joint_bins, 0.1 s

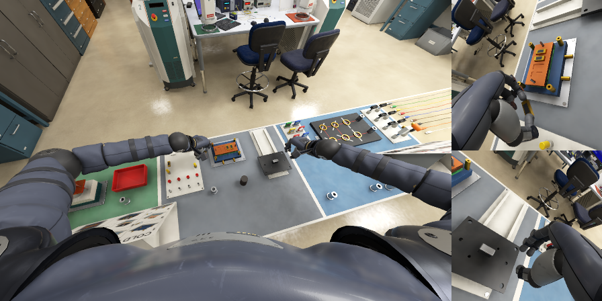R joints 37 67 -71 105 34 -36 47, 489 -318 98, 0 0 -100, 98 21 0, 23, tips 15 28 124, 24 66 126, 6 66 125, -10 40 66, -21 39 59. L joints 55 41 -89 101 35 -46 41, 495 105 89, -4 4 -100, -82 57 6, 15, tips 17 -26 107, 17 -66 108, 7 -45 62, -10 -42 56, -22 -41 51. Torso joints 889. Base. Head 0 59. Camera 118 0 735, 52 0 -85, -1 -100 0

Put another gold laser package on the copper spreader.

128 128 128 128 128 128 128 61 128 128 128 128 128 128 128 128 128 128 128 128 128 128 128 124 120 133 126 118 115 144 0 128 128 128 128 128 128 128 128 128 128 128 128 128 128 128 128 128 128 128 128 128
